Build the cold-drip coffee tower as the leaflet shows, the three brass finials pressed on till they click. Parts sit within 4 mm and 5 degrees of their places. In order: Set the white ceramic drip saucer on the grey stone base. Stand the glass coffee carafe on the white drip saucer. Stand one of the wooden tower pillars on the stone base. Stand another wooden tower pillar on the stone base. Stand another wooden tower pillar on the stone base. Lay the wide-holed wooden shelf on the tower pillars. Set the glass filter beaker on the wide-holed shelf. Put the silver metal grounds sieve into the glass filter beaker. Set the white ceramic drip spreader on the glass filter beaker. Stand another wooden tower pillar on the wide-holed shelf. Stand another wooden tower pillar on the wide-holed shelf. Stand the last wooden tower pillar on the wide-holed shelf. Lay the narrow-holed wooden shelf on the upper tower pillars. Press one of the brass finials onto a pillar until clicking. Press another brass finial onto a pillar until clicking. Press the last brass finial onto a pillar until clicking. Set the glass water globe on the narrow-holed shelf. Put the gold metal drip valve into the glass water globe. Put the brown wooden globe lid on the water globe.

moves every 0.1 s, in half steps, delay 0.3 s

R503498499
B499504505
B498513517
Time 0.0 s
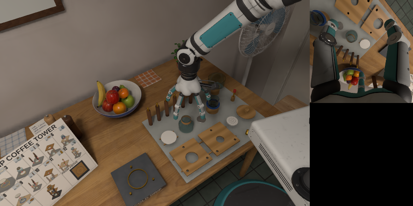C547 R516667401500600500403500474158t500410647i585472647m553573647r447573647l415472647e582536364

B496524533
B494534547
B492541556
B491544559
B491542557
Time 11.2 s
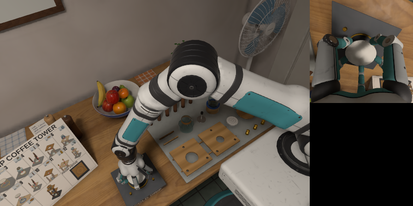C547 R454720348500600500400500507077t500452646i544485646m527536646r473537646l455485646e511573338

R502512499t500502500i497501500m499498500r501498500l503500500
R502502499t500499500i500500501m500501500r500501500l499500500
Ri501500501
Rt500499500i502500501m501501500r500501500
Rt500499500l500499500
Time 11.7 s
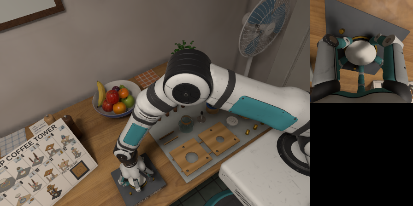C547 R454726348500600500400500507078t500451646i544485645m527537646r472537646l454485646e509578339

Rt500497500i505499501m502502500r498502500l498499500
Rt500496500i507498501m503503500r497504500l497498500
Rt500497500i509498501r498503500l497498500
Rt500499500i510498501l498499500
Ri510498501
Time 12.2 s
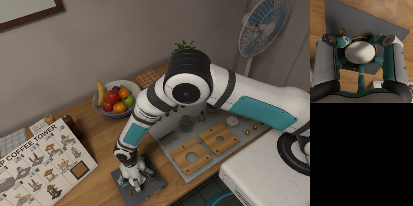C547 R454726348500600499400500507083t500448646i544484645m529538646r471540646l451484646e509578339

Ri502500500m501503500r499501500
Ri499501500
Ri498501500
hold
hold
R504480502t500503500i497501500m498498500r502498500l503501500
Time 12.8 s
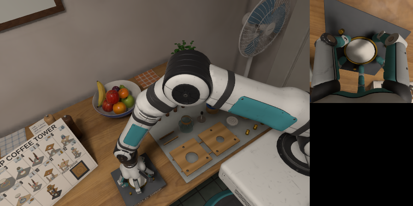C547 R454727348500600500400500507089t500447646i552483646m531542646r469542646l449483646e509578339

R510462510t500507500i494502500m496495500r504495500l506502500
R528456529t500510500i491503500m494492500r506492500l509503500
R547462549t500505500i494502500m498497500r503496500l505502500
R559470568t500505500i496501500m498497500r503496500l505502500
R566478576t500501500i499500500m500500501r500500501l501500500
R570484577t500504499i495502499m497496499r503496499l505502499
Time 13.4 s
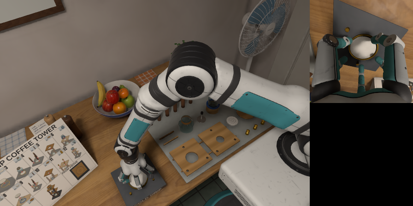C547 R457721351500600500400500507079t500453647i547485646m528539646r472538646l454485646e512573340

R570484577t500501500i499500500m500500501r500499500l501500500
R571484579t500499500
R571484579t500504499i495502499m497496499r503495499l505502499
R570484577t500500501i499500500m499499500r501500500l501500500
R570484577t500502500i497501500m498497499r502498500l503501500
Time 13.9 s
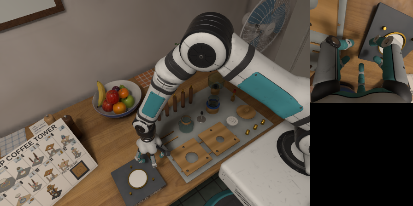C547 R475715373499600500400499507069t500458646i541486646m526536646r475534646l459487646e523563355

R570484577t500498501i501500501m500500501r499502501l499500501
R570486577t500499500
R570488577
R570490577
R570496577
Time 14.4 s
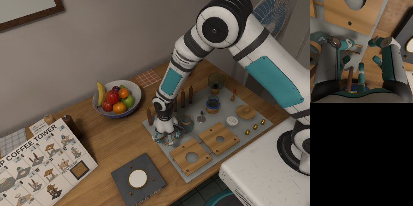C547 R492711392499600500400499507066t500459646i539487646m524534646r476533646l462487646e532559365

R564502574
R552504558
R538502541
R522500521
hold
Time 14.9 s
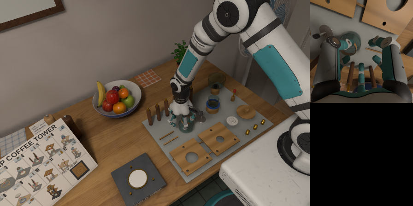C547 R510710414499600500400499507068t500458647i540487647m524534647r476534647l461487647e544558377

hold
hold
R503514500
R503532500
R503536500
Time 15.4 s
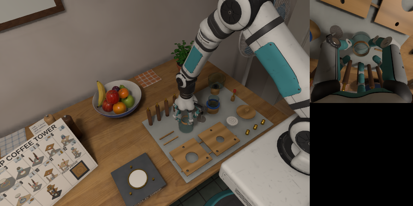C547 R515711419500600500400500507068t500458647i540487647m524534647r476534647l461487647e546559380

R502528499
R502516499
hold
hold
Rt500502500i498501500m499498500r501498500l502500500
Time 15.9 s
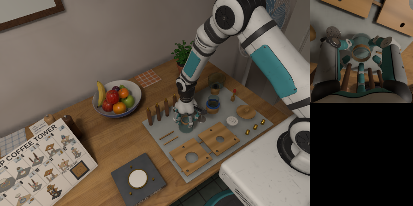C547 R515718419500600500400500507068t500458647i540487647m524534647r476534647l461487647e544564383

Rt500505500i495502500m497495500r503496500l505502500
Rt500508500i492503500m495493500r505493500l508503500
Rt500510500i490503500m493491500r506491500l510503500
Rt500511500i489503500m493491500r507491500l511503500
Rt500505500i495501500m496495500r503496500l505502500
Rt500499500i499500500m500499500l501500500
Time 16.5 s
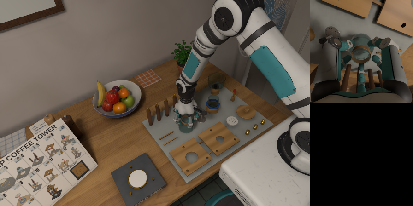C547 R515718419500600500400500507058t500463647i536489647m522530647r478530647l465489647e544565383

Rt500507497i491503496m494491495r506492496l510503495
Rt500514494i482506492m488484491r511485492l519506491
Rt500519492i476508488m485479487r514481488l524508488
Rl524507488
Rt500517492i478507488
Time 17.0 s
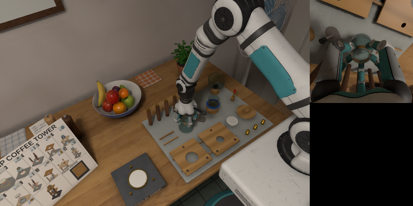C547 R515718419500600500400500507044t500469647i529491647m518524647r483524647l471491647e544565383

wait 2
R499478496
R492460486
R473456466
R455460444
R442468431
